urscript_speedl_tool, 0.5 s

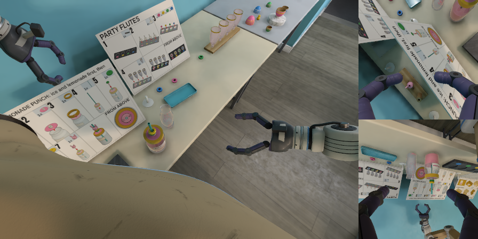R 177 452 196, -81 50 32, -37 0 -93, 99, tips 0 -58 146, 0 57 146. L -364 363 365, 29 95 14, 15 9 -98, 47, tips 0 32 130, 0 -32 131. Base. Camera 662, 0 88 47, 100 0 0

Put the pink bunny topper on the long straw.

speedl(in_tool([0.000, 0.000, 0.000, 0.00, 0.00, 0.00]), a=5) # right
rq_move(55) # right
set_thumb([0.000, 0.000, 0.000]) # right
set_index([0.000, 0.000, 0.000]) # right
speedl(in_tool([-0.192, -0.124, 0.028, 0.54, -0.15, -0.92]), a=5) # left
rq_move(158) # left
set_thumb([0.000, 0.000, 0.000]) # left
set_index([0.000, 0.000, 0.000]) # left
set_base([0.000, 0.000, 0.000])
